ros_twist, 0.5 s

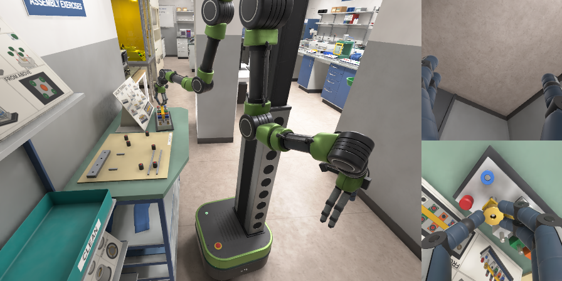R 367 -652 99, 1 0 -100, -70 71 -1, 15, tips 0 -17 145, 12 16 146, -12 15 146. L -59 575 170, -4 6 -100, -95 -33 2, 126, tips 0 75 145, 12 -74 147, -12 -74 147. Base. Camera 447 871 649, -26 -82 -51, -96 29 2

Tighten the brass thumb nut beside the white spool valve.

right_twist: {linear: {x: -0.001, y: 0.005, z: 0.000}, angular: {x: 0.00, y: 0.01, z: 1.82}}
right_gripper: {position: 0.022}
right_thumb: {thumb_x: 0.000, thumb_y: -0.017, thumb_z: 0.005}
right_index: {index_x: 0.000, index_y: 0.014, index_z: 0.003}
right_middle: {middle_x: 0.000, middle_y: 0.015, middle_z: 0.003}
left_twist: {linear: {x: -0.001, y: 0.000, z: 0.000}, angular: {x: 0.00, y: 0.00, z: 0.00}}
left_gripper: {position: 0.126}
left_thumb: {thumb_x: 0.000, thumb_y: 0.000, thumb_z: 0.000}
left_index: {index_x: 0.000, index_y: 0.000, index_z: 0.000}
left_middle: {middle_x: 0.000, middle_y: 0.000, middle_z: 0.000}
cmd_vel: {linear: {x: 0.000, y: 0.000}, angular: {z: 0.000}}
